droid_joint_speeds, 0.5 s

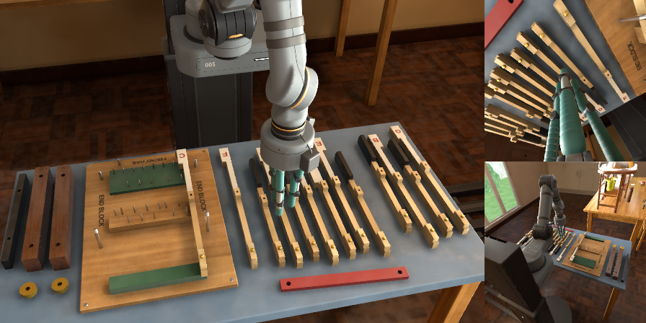R joints -4 -7 33 122 -8 28 4, 524 69 61, -1 0 -100, 0 -100 0, 26. Torso joints 717. Base. Camera 1219 -150 840, -72 14 -67, 19 98 0

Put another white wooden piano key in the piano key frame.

[-0.01, 0.01, 0.21, 0.02, 0.06, -0.26, 0.08, 0.80, 0.000, 0.000, 0.000, 0.000]
